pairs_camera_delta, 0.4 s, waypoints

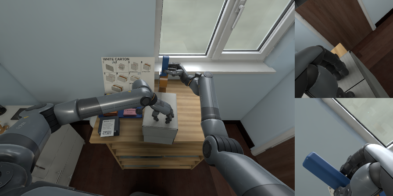R 105 -169 715, -99 -10 8, 13 -82 55, 16, tips 16 28 123, 25 61 124, 6 60 124, -14 60 120. L 75 114 652, 1 67 74, -99 -8 8, 34, tips 18 -24 123, 26 -74 124, 6 -76 124, -15 -78 121. Base. Camera 770, 0 -67 -74

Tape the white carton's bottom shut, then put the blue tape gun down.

R: position x=+1 y=+2 z=-3 rotation rx=-12.5 ry=-1.3 rz=+1.2 grip=-15 thumb thumb_x=+1 thumb_y=+32 thumb_z=-13 index index_x=-2 index_y=-19 index_z=-8 middle middle_x=+0 middle_y=-12 middle_z=-6 ring ring_x=+0 ring_y=-2 ring_z=-1 | L: position x=-2 y=+5 z=+5 rotation rx=-0.2 ry=-0.2 rz=+0.2 grip=+9 thumb thumb_x=-1 thumb_y=+7 thumb_z=+1 index index_x=+0 index_y=-3 index_z=+0 middle middle_x=+0 middle_y=-1 middle_z=+0 ring ring_x=+0 ring_y=+0 ring_z=+0 | base forward=+0 left=+0 turn_left=+0.0
